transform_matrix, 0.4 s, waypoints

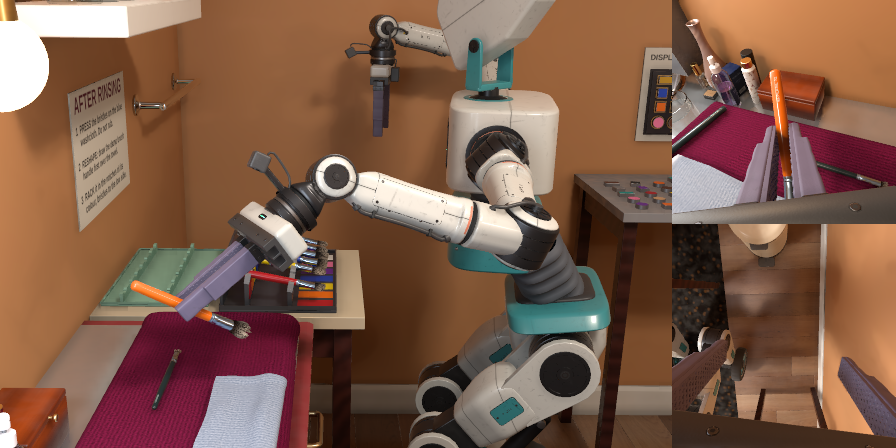R 338 -414 214, 0 0 -100, 0 -100 0, 128. L 451 778 177, 65 50 -57, 61 -79 -1, 13. Base. Camera 94 1713 580, 16 -95 -28, -99 -17 1
right matrix: 1.000 0.000 0.000 0.338 0.000 -1.000 0.001 -0.414 0.000 -0.001 -1.000 0.214; gripper: 0.128
left matrix: 0.456 0.607 0.651 0.451 0.341 -0.795 0.502 0.778 0.822 -0.007 -0.569 0.177; gripper: 0.013
base: 0.000 0.000 0.000

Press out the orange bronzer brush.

right matrix: 1.000 0.000 0.000 0.338 0.000 -1.000 0.000 -0.414 0.000 0.000 -1.000 0.214
left matrix: 0.450 0.612 0.650 0.429 0.338 -0.790 0.511 0.830 0.827 -0.010 -0.563 0.161; gripper: 0.000
